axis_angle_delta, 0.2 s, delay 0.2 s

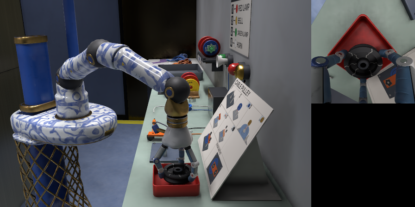R 664 -167 901, 0 0 -100, 70 72 0, 83, tips 0 -49 146, 43 25 146, -43 25 146. Base. Camera 1038 -883 1345, -51 82 -27, 85 52 -3

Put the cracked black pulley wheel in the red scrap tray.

position: 0.0 0.0 -3.0; rotation: -0.12 -0.99 -0.11 0.1; gripper: 7.0; thumb: 0.0 -0.1 0.0; index: 0.1 0.0 0.0; middle: -0.1 0.0 0.0
base: 0.0 0.0 0.0
